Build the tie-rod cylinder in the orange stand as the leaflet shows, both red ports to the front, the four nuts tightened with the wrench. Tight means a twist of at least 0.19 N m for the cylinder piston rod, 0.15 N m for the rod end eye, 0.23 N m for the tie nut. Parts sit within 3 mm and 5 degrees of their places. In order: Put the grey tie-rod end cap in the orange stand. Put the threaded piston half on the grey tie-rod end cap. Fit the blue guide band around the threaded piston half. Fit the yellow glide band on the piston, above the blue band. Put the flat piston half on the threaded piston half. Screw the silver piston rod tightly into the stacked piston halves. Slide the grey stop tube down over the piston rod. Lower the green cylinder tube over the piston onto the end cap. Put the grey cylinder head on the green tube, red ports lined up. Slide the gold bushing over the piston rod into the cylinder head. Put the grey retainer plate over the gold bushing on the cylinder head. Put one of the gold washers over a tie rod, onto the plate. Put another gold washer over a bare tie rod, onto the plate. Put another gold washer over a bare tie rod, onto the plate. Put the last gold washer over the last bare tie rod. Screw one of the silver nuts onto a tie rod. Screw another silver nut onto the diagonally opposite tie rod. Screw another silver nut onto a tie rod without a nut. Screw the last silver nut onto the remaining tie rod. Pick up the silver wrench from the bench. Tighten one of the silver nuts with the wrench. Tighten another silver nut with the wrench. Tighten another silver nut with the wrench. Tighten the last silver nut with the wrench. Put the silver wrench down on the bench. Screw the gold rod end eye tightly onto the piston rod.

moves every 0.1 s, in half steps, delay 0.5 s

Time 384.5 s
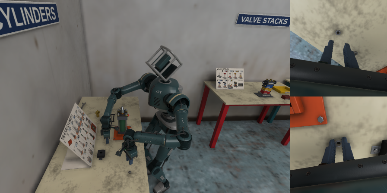C529 R434743495500600500522500403017e444672567 L484719428500600500442500581025e559660420

R508390510502470499500
R513392514502470499500
R519392518500468500500
R523394523500470500500
R528398530502470499500
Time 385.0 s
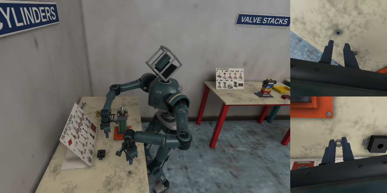C529 R435723495500600500539500408017e440660571 L484719428500600500442500581025e559660420

R533402536502468499500
R539406542500468500500
R547414550500470500500e501446539
R554422556502470499500e505438543
R560434561502470499500e508440551
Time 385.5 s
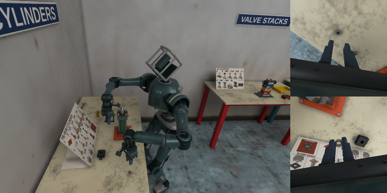C529 R440693501500600500564500423017e439645576 L484719428500600500442500581025e559660420

R565452568501470497500e508454555
R567488572501470497500e502480556
R565524568499470498500e496506552
R548560547499470498500
R526582526502474499500
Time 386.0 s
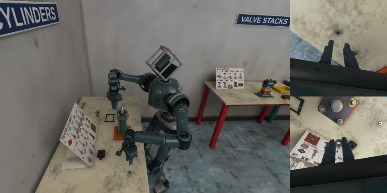C529 R452669514499600500584501445017e439630587 L484719428500600500442500581025e559660420

R511576511502484499500
R505556502501492497500
R502530499
hold
R500500500
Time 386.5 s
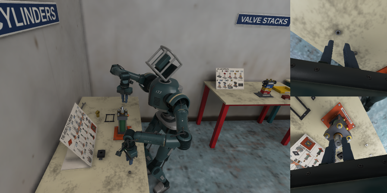C529 R467671530499600499595501469017e439630598 L484719428500600500442500581025e559660420

hold
hold
R499504503499500503500
R499508503
R499506503
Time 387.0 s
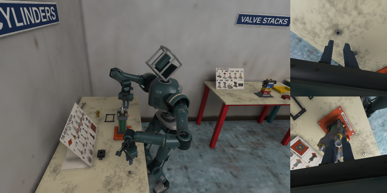C529 R468684531500600501597500477017e437637598 L484719428500600500442500581025e559660420

hold
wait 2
R500506500
R502510499
R502512499
R500514500
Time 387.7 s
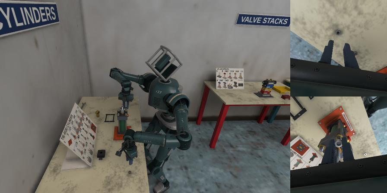C529 R468685532498600500597502477017e437638599 L484719428500600500442500581025e559660420

R500518500
R500518500
R500512500
L500500500
R500508500502500499500
hold
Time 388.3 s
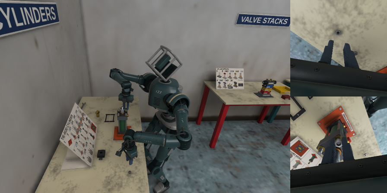C529 R468688531499600500597501477017e436640599 L484719428500600500442500581025e559660420

R500508500500508500496e502494499
R500508500500548500508e503488501
R500508500500592500500e503488501
R500508500500614500500e503488501
R500508500500618500500e503486501
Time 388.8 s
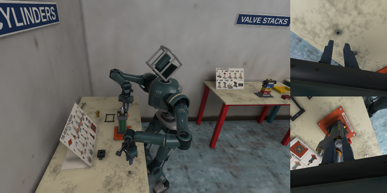C529 R468689531498600500597502477017e436640599 L484719428500600500442500581025e559660420

R500508500500618500500e503484503
R500508500500618500500e503484503
R498508501500618500500e504482505
R498508501500616500500
R498508501500618500500
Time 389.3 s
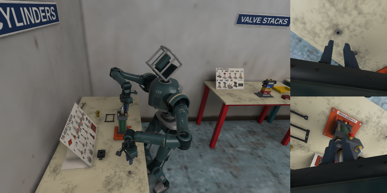C529 R468689531498600500551501414017e437636599 L484719428500600500442500581025e559660420

R499508503500618500500
R499508503500618500500e507480501
R499508503500618500500e508476503
R499508503500618500500e509478501
R499508503500618500500e509478501
